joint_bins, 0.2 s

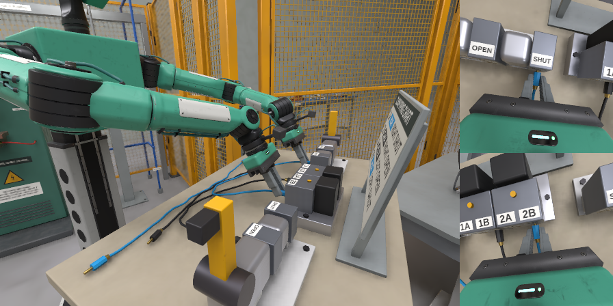R joints 80 6 -100 71 -124 65 81, 724 58 68, 48 4 -88, -7 -99 -9, 14. L joints 67 47 -79 84 -121 58 38, 741 316 68, 47 -5 -88, -7 -100 3, 14. Torso joints 676. Camera 884 -474 352, -48 83 -30, 87 49 -5

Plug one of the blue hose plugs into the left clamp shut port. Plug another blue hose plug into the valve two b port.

127 127 129 122 130 126 124 1 129 124 128 122 129 127 125 0 128
